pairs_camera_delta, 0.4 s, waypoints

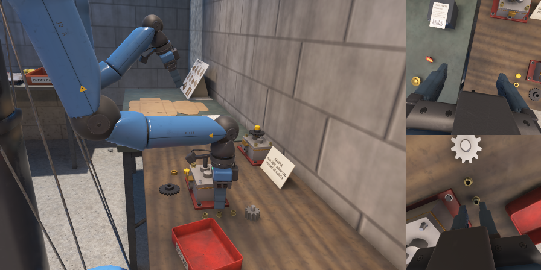R 47 194 813, -5 93 36, 3 36 -93, 24. L -105 -226 1131, 34 76 56, 25 50 -83, 94. Base. Camera 517, 4 -93 -36

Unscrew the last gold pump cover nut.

R: position x=-22 y=-86 z=+23 rotation rx=-2.1 ry=+36.2 rz=+13.7 | L: position x=+0 y=+0 z=+0 | base forward=+0 left=+0 turn_left=+0.0
